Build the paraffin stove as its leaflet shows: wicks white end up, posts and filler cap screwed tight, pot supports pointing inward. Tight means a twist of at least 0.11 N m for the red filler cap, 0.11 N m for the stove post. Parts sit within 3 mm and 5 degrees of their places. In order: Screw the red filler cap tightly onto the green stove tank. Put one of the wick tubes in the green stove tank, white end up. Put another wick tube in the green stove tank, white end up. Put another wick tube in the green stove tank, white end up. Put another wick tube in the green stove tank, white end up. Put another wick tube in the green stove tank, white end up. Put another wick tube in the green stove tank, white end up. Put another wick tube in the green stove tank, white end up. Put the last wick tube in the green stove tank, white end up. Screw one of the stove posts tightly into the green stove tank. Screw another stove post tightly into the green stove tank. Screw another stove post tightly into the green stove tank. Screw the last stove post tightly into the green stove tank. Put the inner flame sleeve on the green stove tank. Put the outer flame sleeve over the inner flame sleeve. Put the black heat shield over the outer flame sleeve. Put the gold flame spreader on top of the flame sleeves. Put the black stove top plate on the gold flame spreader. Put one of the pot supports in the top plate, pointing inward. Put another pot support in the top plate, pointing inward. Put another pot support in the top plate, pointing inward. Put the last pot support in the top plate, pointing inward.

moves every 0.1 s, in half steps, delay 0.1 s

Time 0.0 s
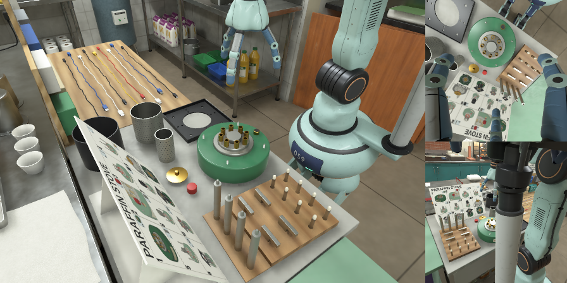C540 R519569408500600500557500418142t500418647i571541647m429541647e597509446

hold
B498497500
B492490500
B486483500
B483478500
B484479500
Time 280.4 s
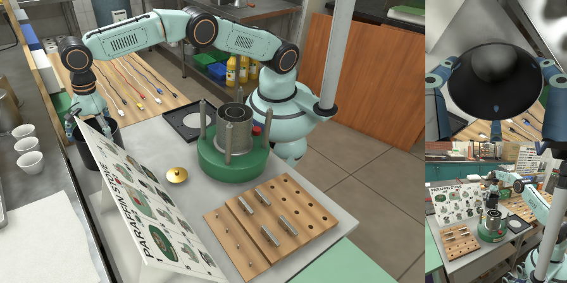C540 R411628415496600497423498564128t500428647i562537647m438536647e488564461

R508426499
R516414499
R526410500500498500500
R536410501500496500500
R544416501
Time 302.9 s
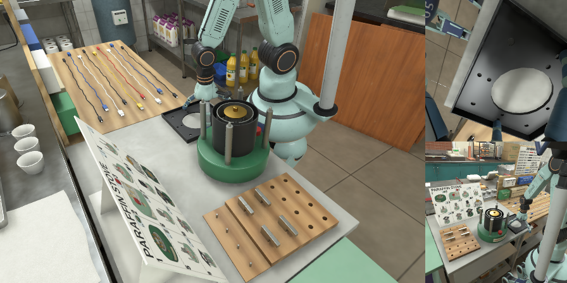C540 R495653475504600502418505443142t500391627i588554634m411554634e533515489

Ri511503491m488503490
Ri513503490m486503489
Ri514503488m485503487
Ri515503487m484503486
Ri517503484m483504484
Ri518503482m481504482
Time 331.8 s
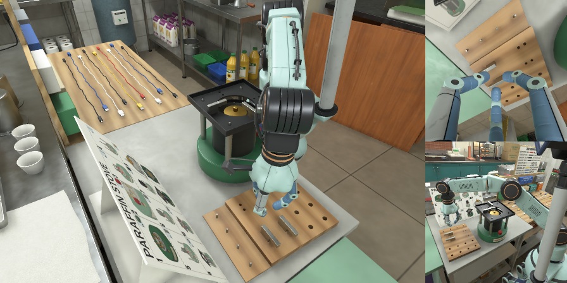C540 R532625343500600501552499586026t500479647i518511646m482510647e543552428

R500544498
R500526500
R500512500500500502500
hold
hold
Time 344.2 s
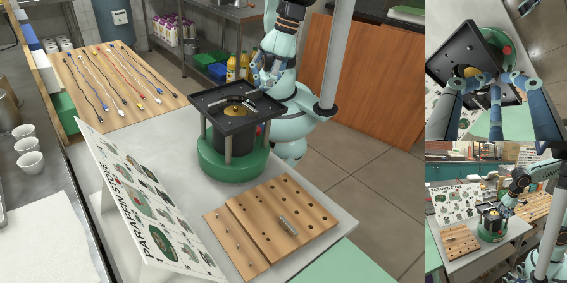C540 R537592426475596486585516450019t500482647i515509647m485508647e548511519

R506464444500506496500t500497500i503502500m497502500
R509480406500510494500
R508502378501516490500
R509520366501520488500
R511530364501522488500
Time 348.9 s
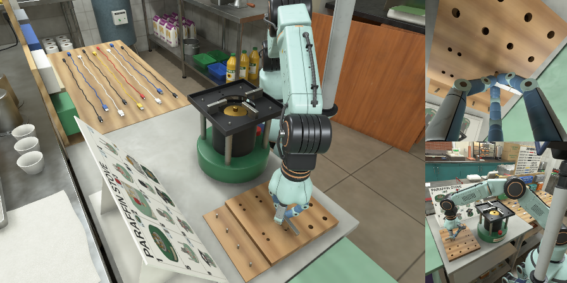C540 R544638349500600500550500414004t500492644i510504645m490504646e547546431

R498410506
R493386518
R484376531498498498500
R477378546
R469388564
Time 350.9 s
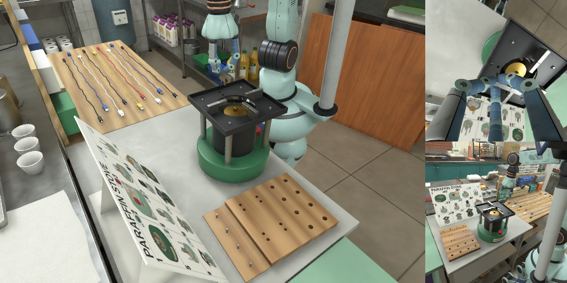C540 R506585431505600492552491415004t500492644i510505646m490504646e555509504

R498520504502500500500t500505497
Rm522496487
R500502500
hold
hold
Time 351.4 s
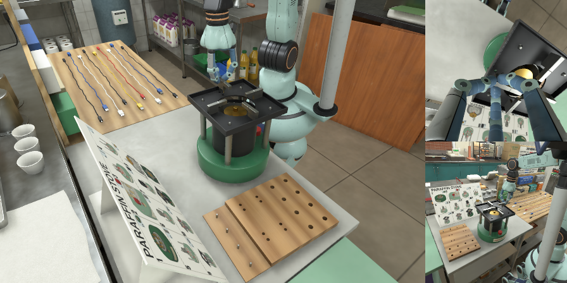C540 R505590432504600493552492415004t500492644i510505646m490505646e555509503

R500502500500498500500
R498504500500492500500t500504498
R498506500500492500500
R498508500
R500510502
R500510500
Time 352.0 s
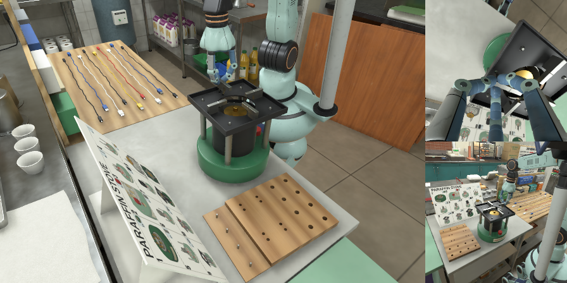C540 R505592432505600494556492417004t500492644i510505646m490505646e554509502

R500510500i478496488
R500510500
R500510500
R500508500t500503499m523496487
R500506500
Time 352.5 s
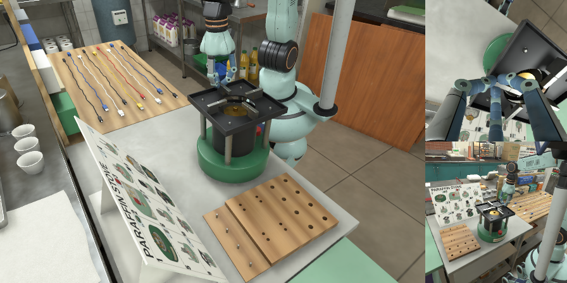C540 R505595433505600494556492417004t500492644i510505646m490505646e554509502

hold
Ri478496487
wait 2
Rt500502499i489497494m511497494
Rt500501500i500500501m501500500
R500498500t500498500i502501500m498501500
R500496500t500496500i503502500m497502500
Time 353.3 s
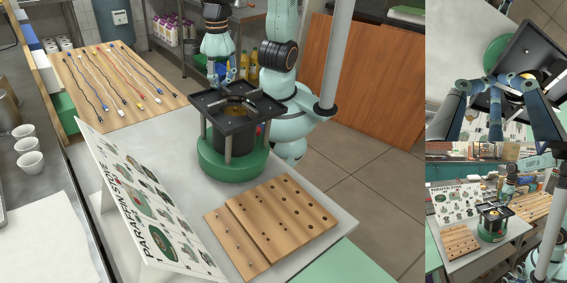C540 R505595433505600494556492417005t500492645i511505646m489505646e554509502

R500490498t500492500i505504499m495504499
R500478500t500492501i505504500m495504500
R500458502502500500500i503502501m497503501
R498438504504500502500t500497501i501501501
R491422511506500504500
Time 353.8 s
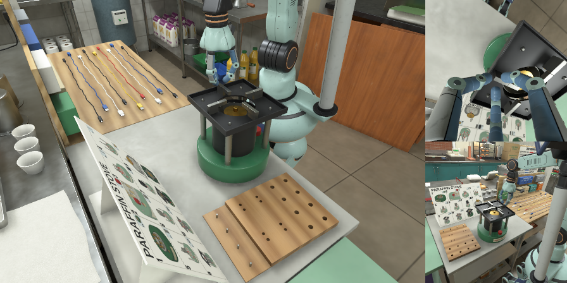C540 R505590433505600494556493417021t500483646i517509646m484509646e555509503

R487416519508500507500t500493500i505503500m495503500
R486432521508500505500t500481500i516509500m484509500
R486452521506500502500t500482500
R489474515
R493488510i505503500m495503500
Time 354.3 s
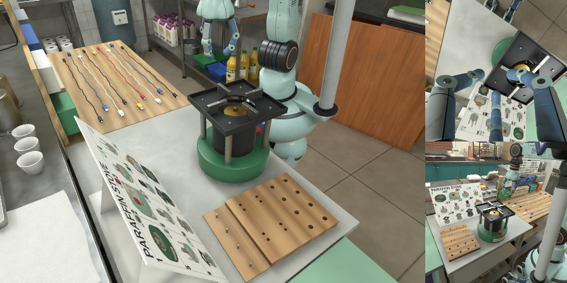C540 R502571438500600499556499417050t500466646i528516647m472516647e557509505

hold
hold
hold
hold
hold
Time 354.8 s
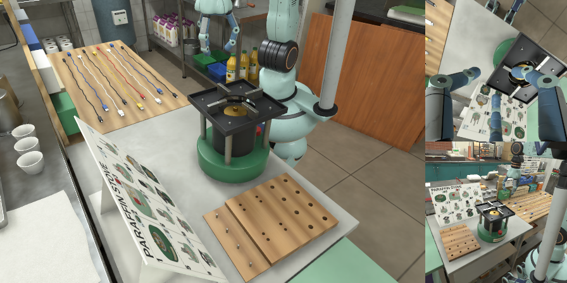C540 R501570439500600500556500417060t500462646i533519647m467519647e557509505

hold
hold
hold
hold
hold
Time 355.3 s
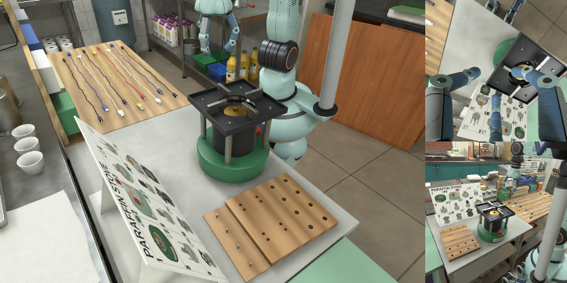C540 R501570439500600500556500417060t500462646i533519647m467519647e557509505

done
